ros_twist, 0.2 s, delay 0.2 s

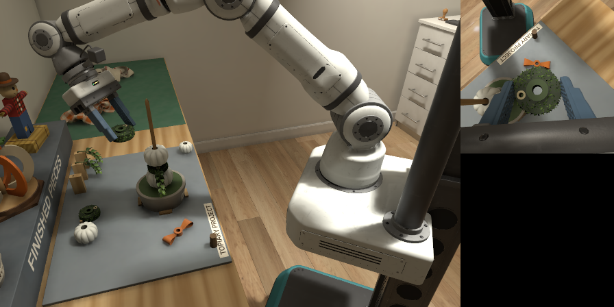R 539 258 302, -56 0 -83, 0 100 0, 54. Base. Camera 41 760 668, 35 -76 -55, -91 -41 -2

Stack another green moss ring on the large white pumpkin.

twist: {linear: {x: 0.010, y: -0.170, z: 0.088}, angular: {x: -0.02, y: 0.03, z: 0.70}}
gripper: {position: 0.052}
cmd_vel: {linear: {x: 0.000, y: 0.000}, angular: {z: 0.00}}
